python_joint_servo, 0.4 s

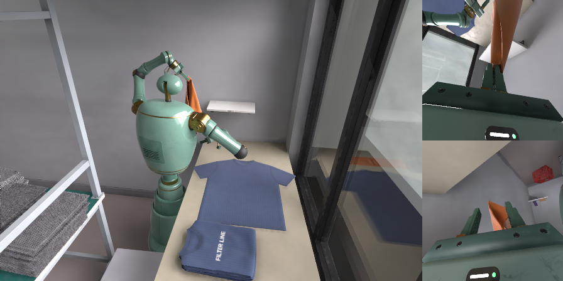R joints 20 56 -42 125 99 -50 -31, 350 -100 943, 14 84 -52, -99 16 0, 54. L joints 137 36 -71 106 146 -96 61, 358 41 1419, 39 -55 -74, 81 59 -1, 3. Torso joints 363. Base. Camera -1191 -948 1877, 79 40 -47, 46 -89 1
right.servo_j([0.355, 0.970, -0.735, 2.190, 1.735, -0.878, -0.544])
right.gripper.move(0.054)
left.servo_j([2.387, 0.628, -1.231, 1.858, 2.548, -1.677, 1.056])
left.gripper.move(0.003)
torso.move(0.363)
base.move(0.000, 0.000, 0.000)

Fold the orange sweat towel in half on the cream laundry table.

left.servo_j([2.389, 0.628, -1.232, 1.859, 2.547, -1.677, 1.058])
left.gripper.move(0.000)
